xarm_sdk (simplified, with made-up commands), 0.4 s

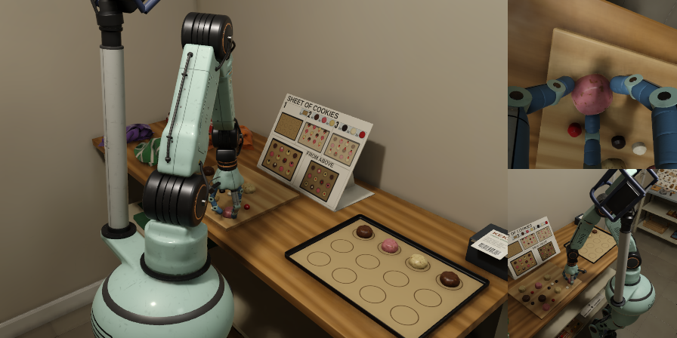R 264 212 32, 0 0 -100, 21 98 0, 44, tips 0 -30 147, 26 15 147, -26 15 147. Base. Camera -448 -835 797, 55 71 -44, 78 -62 -2
arm.set_servo_cartesian([264.2, 212.0, 31.7, -179.8, -0.2, 168.0])
arm.set_gripper_position(260)
arm.move_thumb(0.0, -29.9, 146.9)
arm.move_index(25.8, 14.8, 147.2)
arm.move_middle(-25.7, 14.9, 146.7)
base.move(0.0, 0.0, 0.0)

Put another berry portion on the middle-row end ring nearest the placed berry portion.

arm.set_servo_cartesian([266.4, 207.4, 46.4, -179.8, -0.2, 168.0])
arm.set_gripper_position(148)
arm.move_thumb(0.0, -19.2, 142.8)
arm.move_index(12.2, 6.7, 141.8)
arm.move_middle(-14.9, 8.7, 142.5)
base.move(0.0, -0.1, 0.0)
